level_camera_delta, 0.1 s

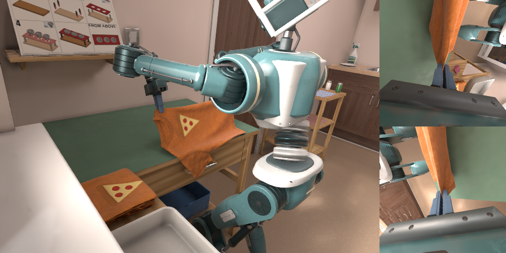R 236 351 1255, 27 91 -33, -58 42 70, 4. L -99 352 977, 27 90 -33, 57 -43 -70, 4. Base. Camera 516, 3 39 92, 100 -7 0

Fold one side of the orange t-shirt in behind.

R490516512497500498496 L490516512497500498501 B500500500
